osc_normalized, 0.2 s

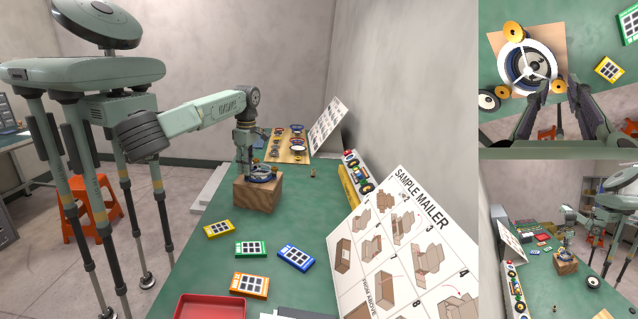R 565 156 159, 0 0 -100, 1 -100 0, 33. Base. Camera 947 -542 533, -47 79 -40, 87 50 -2

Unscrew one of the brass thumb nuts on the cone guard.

[0.000, 0.000, 0.000, 0.000, 0.000, -0.643, 0.45, 0.000, 0.000, 0.000]
